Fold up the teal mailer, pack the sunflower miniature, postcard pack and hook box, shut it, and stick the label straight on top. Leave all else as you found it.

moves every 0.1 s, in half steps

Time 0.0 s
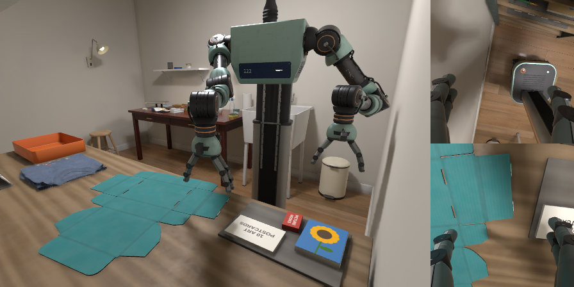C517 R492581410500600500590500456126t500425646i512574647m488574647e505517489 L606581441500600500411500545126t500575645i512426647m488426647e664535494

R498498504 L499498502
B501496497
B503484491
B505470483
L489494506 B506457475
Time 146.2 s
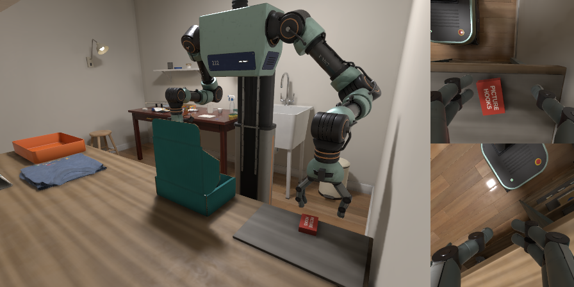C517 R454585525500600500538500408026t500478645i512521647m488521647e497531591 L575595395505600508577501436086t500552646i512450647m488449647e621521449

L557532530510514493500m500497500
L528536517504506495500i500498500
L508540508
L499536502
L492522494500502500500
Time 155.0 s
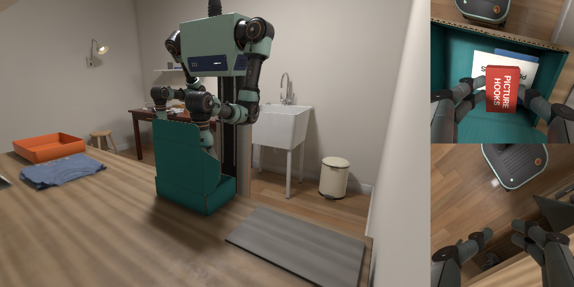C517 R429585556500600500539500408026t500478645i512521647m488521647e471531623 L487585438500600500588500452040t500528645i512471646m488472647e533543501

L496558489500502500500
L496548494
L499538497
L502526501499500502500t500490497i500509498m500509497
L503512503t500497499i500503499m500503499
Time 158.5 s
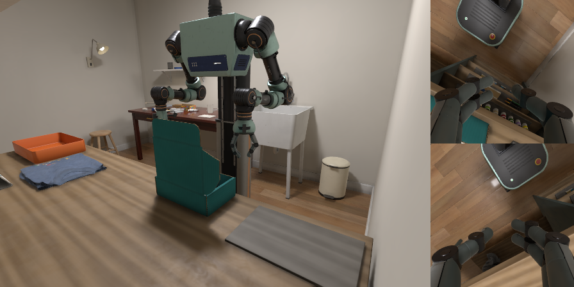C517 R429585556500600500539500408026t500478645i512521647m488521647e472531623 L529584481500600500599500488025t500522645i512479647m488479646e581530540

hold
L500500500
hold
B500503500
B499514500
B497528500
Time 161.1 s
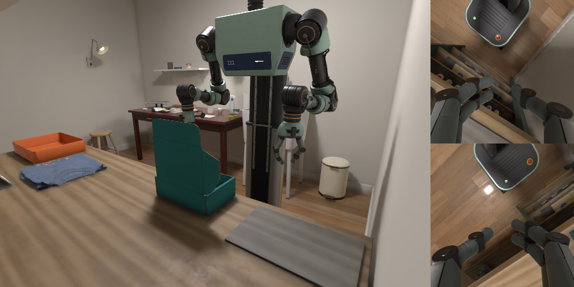C517 R468580524506600498528496404026t500478645i512521647m488521647e505536591 L564579452496600505600504499025t500522645i512479647m488479646e619536505

R465446412491536481500 L425448443516466514500
R466446419487538481500 L425446447514464517500
R470446423485538480500 L429446453515464520500
R470446423486536478500 L431444454515464520500
R469444421488536477500 L429444453517462521500
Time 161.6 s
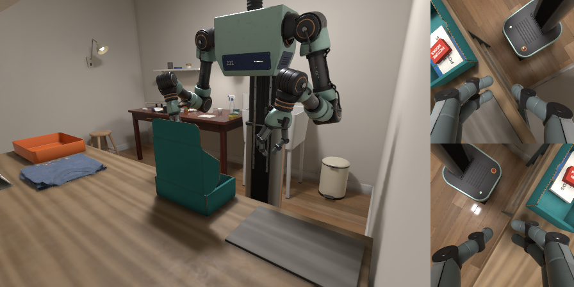C517 R459565500522596482491484402026t500478645i512521647m488521647e479541575 L543565437477596515593517534026t500522645i512479647m488479646e609542477

R469446421491536476500 L428448451520464520500
R468446418492538474500 L427446448521464518500
R468446418494536473500 L426446450522466514500
R471446422498532475500 L427446452524468511500
R471448422497532477500 L427448452525470507500
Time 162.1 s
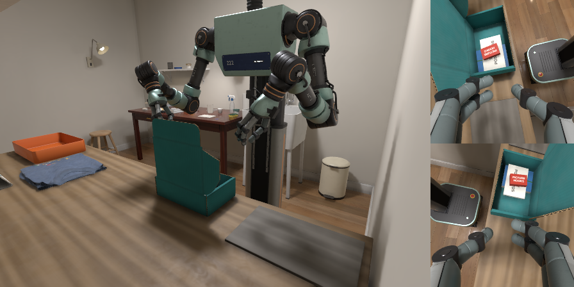C517 R451550477535588468456486411026t500478645i512521647m488521647e464539555 L522550423458588524573518566026t500522645i512479647m488479646e594540458

R468450420496532474500 L428450451527472508500
R464462418492522468500 L426460445532482512500
R458476416487510461500 L426474439536492518500
R456492421477504457500 L433492440535498529500
R458502431470502458500 L443504442533500539500
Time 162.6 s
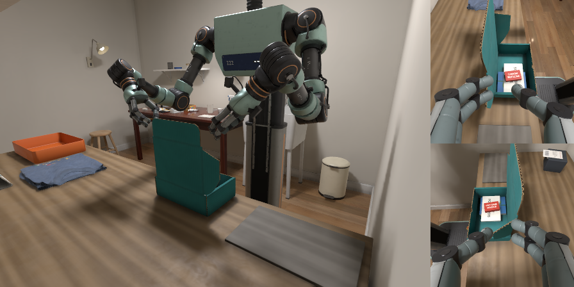C517 R441542454556569454439497421026t500478645i512521647m488521647e453532539 L501541407443570543562503578026t500522645i512479647m488479646e579531441

R474504460476500474500 L466504463522498529500
hold
R503498503
hold
hold
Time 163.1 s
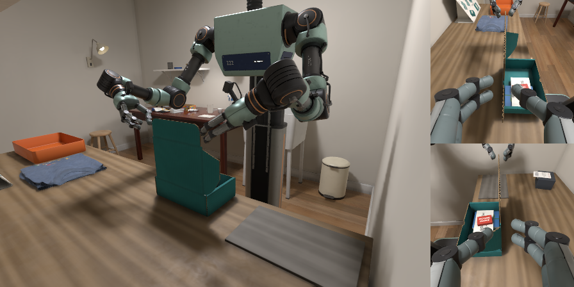C517 R438542448563557448439496421026t500478645i512521647m488521647e450529537 L497541402434558548561504579026t500522645i512479647m488479646e578529438

hold
hold
R501500498
L501498503499500502500
hold
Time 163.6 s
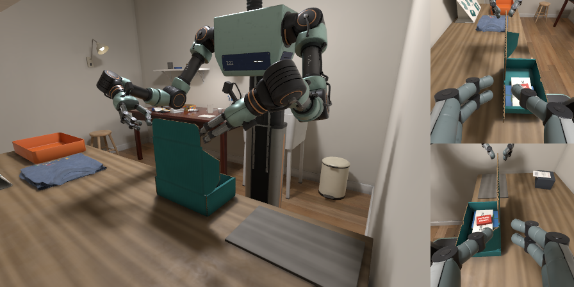C517 R437542448563558448439496421026t500478645i512521647m488521647e450529537 L496542402434557548561504579026t500522645i512479647m488479646e578529438

R503498503
hold
R514498493498500499500 L494498513
R542498475495498502500 L477498538497498503500
R558498469493496506500 L465498550493496506500
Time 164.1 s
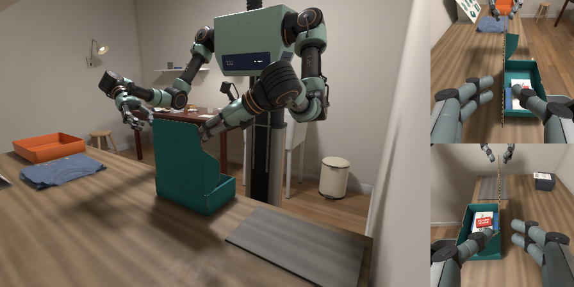C517 R441543445563557447439495421026t500478645i512521647m488521647e453531535 L494542406433557547560506579026t500522645i512479647m488479646e577531441

R550496476493498506500 L471498542491498505500
R533498484493500506500t500505500i500494500m500494500 L479498528493500506500t500496500i500505500m500504500
R520500494493500506500 L488498517493500506500
R511498500493500506500t500505500i500494500m500494500 L497500512493500506500t500496500i500505500m500504500
R508498501493500506500t500505500i500494499m500494499 L500500509493500506500t500496500i500505500m500504500
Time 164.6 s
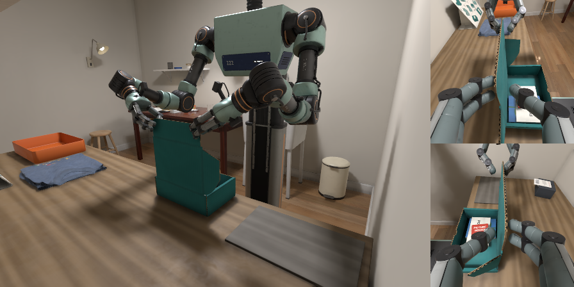C517 R449542441561557444440486421016t500483645i512516647m488516647e461534533 L488542412430557542559514579018t500518645i512483647m488483646e575535448

R510498502491500505500t500505500i500494500m500494500 L500498511493500506500t500496500i500505500m500504500
R509498504491500505500t500505500i500494500m500494500 L500498511491500505500t500496500i500505500m500504500
R509498504492500508500t500505500i500495500m500495500 L500498509490500507500t500496500i500506499m500504500
R509500504490500509500t500505500i500494500m500494500 L502500510490500509500t500496500i500506499m500504500
R510502507484500512500t500502500i500494500m500495500 L505502513484500512500t500496500i500501499m500504500
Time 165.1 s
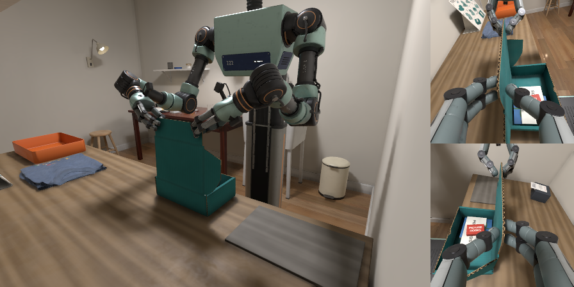C517 R452543441557556440442476422002t500489646i512509647m488508647e464536537 L488542414426556538558524578007t500513645i512489647m488488646e577537452

R512504512471500520500t500508496i500493497m500494497 L509504515472500523500t500496500i500499500m500504500
R512506516464500528500t500517491i500486492m500488493 L512506516464502528500t500496500m500505500
R514510517460500531500t500524485i500480488m500483490 L514508517460500531500t500496500
R512514516459500532500t500523487i500478488m500485492 L512510516460500531500t500501500m500505500
R511516516459500532500i500476488m500485492 L511514516460500531500t500493497i500508497m500505498
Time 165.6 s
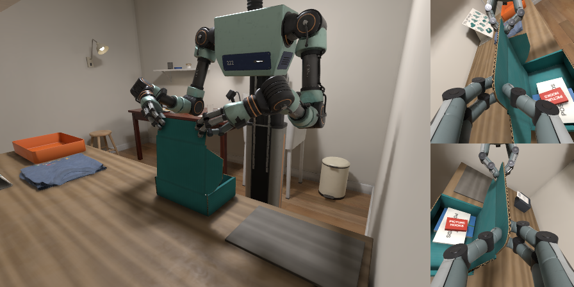C517 R455544444544545423452439437000t500492644i512510647m488503645e472542552 L491544418413545521547562563002t500508646i512486647m488493647e589542465

R508520512459500532500 L508516512460500531500t500484491i500517493m500512494
R506524511459500532500i500475487 L509520510458500532500t500476486i500523489m500517490
R505528509460500531500 L508522508458500530500i500523489m500517490
R503530508459500532500 L506524507460500531500i500523489m500518490
R502530505461500533500 L504524506460502531500i500522490
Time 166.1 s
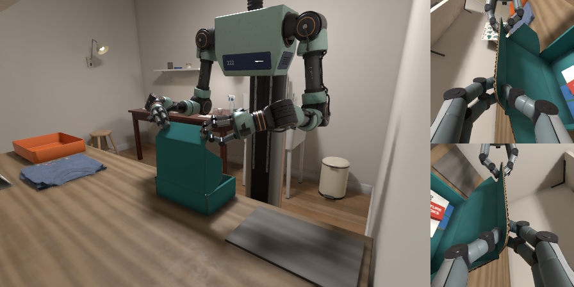C517 R457547447535523409475409468000t500493644i512509647m488505645e481543565 L492548421403523507524591532000t500506644i512489646m488494646e598544478

R501530503462502531500 L505524504460500531500m500519490
R499530502460502531500t500520489m500482491 L503524503460500531500i500520491
R499530502459500532500 L502524501460500531500
R497530501459500532500 L500524500459500532500
R496530498459500532500 L498524499459500532500
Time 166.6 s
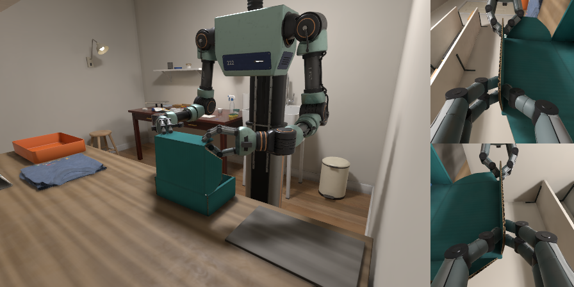C517 R457553448532496405503400506000t500493644i512508646m488506646e486544566 L493553421400496503496600495000t500506644i512491646m488493646e599544482

R497526497469500526500t500512494i500487494m500489495 L499520497467500525500t500488494i500510496m500512495
R496516498485502513500t500501500i500499500m500499500 L501510498484500512500t500499500i500501500m500502500
Rt500499500i500502500m500501500 Lt500501500i500498500m500499500
R499504502500500500500t500497500i500503500m500501500 L501500503t500502499i500497500m500498499
R502502501t500496499i500503499m500502499 Lt500503499i500496500m500497499
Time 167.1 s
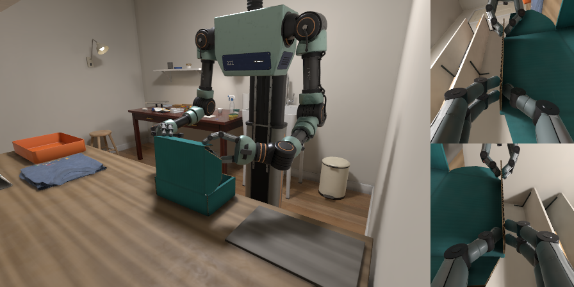C517 R457556448532485406515403520002t500492644i512511647m488510647e486544563 L493555421401485504485597480001t500508645i512489646m488490647e596544481

Rt500492500i500506499m500506499 Lt500508500i500493500m500493499
Rt500491501i500507499m500508499 Lt500509501i500491500m500492500
Ri500506499m500508499 Lt500508501i500491500m500492500
Rt500495501m500506500 Lm500496501
Rm500502500 Lm500499500
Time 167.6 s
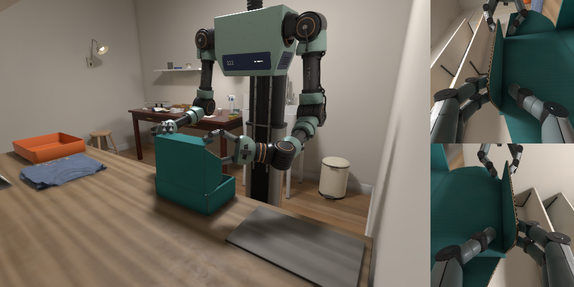C517 R457556447532485406515403520022t500482645i512523647m488519646e486544563 L493556421401485504485597480022t500518645i512477647m488481647e596544481

Rt500501500i500499499 Lm500501500
Rt500507498i500493498m500495499
R501494503510500493500t500514495i500487497m500490498 L502492501508500492500i500501499
R501484503527500479500t500518492i500483495m500486496 L502484501527500479500i500502499
R501478503542500468500t500511495i500487496m500490497 L501476503542500468500i500504500
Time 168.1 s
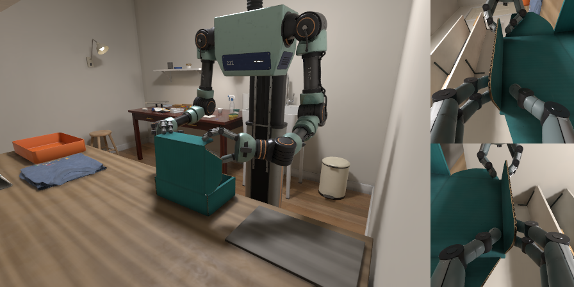C517 R457554447531492405508401511006t500493641i512517645m488514645e486544565 L493554421400492504492599489022t500519645i512477646m488482647e598544482

R499476502546500466500t500488505i500501502m500504502 L501472503546500466500i500504500
R497474501547500464500t500478507i500509503m500512503 L500472500547500464500t500505500i500499501m500495500
R495474498547500462500t500477506i500511503m500515503 L497476497548500465500
R491476496549500463500t500489502i500509501m500509501 L498476490548500465500t500505500m500496500
R485476500546500466500t500498500i500503500m500503500 L505476485547498464500
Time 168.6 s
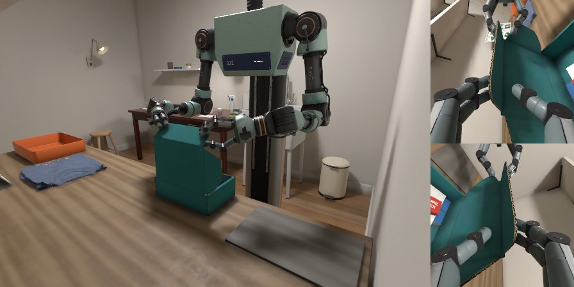C517 R456549447534524409475409466032t500474646i512524647m488524647e481543565 L492548420403524508525591533028t500523645i512478647m488478647e599544477

R476478509541500468500i500500499m500499499 L517480477542498468500i500499500
R463486525532502473500i500498499 L534486467535500474500
R460492535524510476500 L544494460529498480500
R478500536516526470500 L539500461528492482500
R496506533509540465500t500501499 L531504465527488484500t500499500i500501500
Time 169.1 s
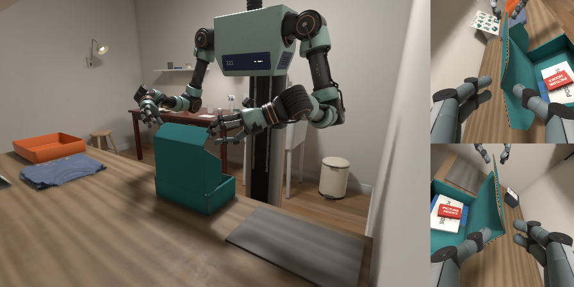C517 R447547453535539415447433448030t500476646i512523647m488523646e468540569 L500546411411543516543567561030t500524645i512477647m488477647e604539460

R507508529505548465500t500508498i500495499m500495499 L521504477519490487500t500493498i500506498m500505498
R510508526503552464500t500503500i500497500m500497500 L514504482513492490500t500497500i500503500m500503500
R512508523503550464500t500508498i500494499m500494499 L509504484512492492500t500493498i500507498m500506498
R512510523503550464500t500498501i500500501m500501501 L510504483515490491500t500502501i500499501m500499501
R512510523503552464500m500500501 L513506480517490490500t500501501m500499501
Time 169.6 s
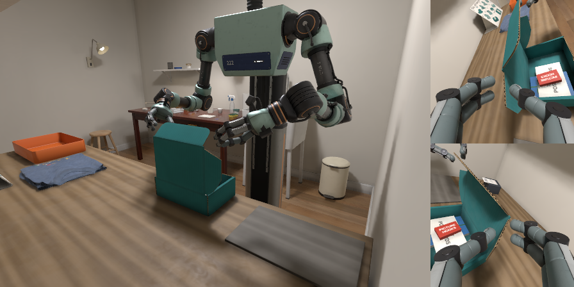C517 R449549460506535407411460479019t500482644i512519646m488519646e484540583 L505548405414549515542551575019t500519644i512482646m488482645e605537455

R513512521506550466500i500501501 L515512476522488486500
R512520518514546463500 L516524468532486477500i500499500
R506532511523538462500 L515538467542486470500
R499550502537524462500 L504554476546490466500
R496554494539508467500 L494556489541496468500
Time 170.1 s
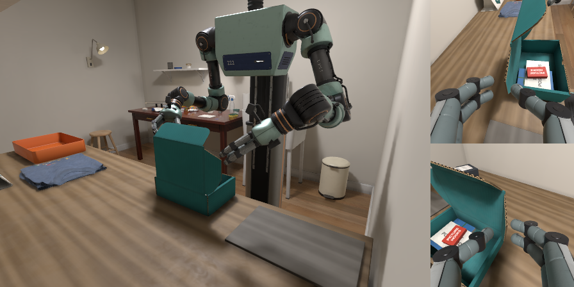C517 R450558463486555417401493511024t500479646i512520647m488520647e503542575 L508557397425561525541514590024t500521645i512480646m488480647e597535447

R496532498523502482500 L492532499521500481500
R498508504 L498506504505500493500
hold
hold
hold
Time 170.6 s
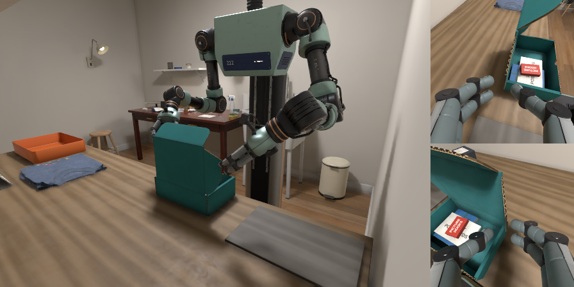C517 R450562463490564424401499512024t500479646i512520647m488520647e501543570 L508561397430564531541501591024t500521645i512480646m488480647e593534445

hold
hold
hold
R501498503
hold
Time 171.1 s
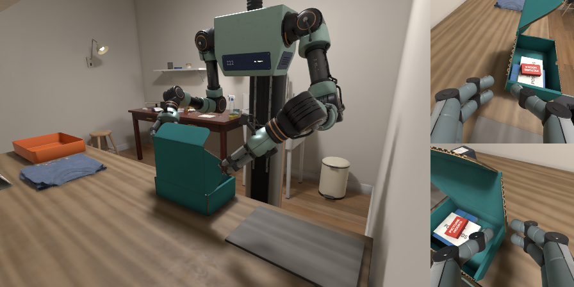C517 R450563463490564424401499512024t500479646i512520647m488520647e501543570 L508562397430564531541501591024t500521645i512480646m488480647e592534445

hold
R494498473 L479500517500504500500
R488498449497498501500 L458500530497506501500
R487500450495498502500 L459498528497504503500
R492500468t500504500i500495500m500495500 L473498521498502504500t500496500i500504500m500505500
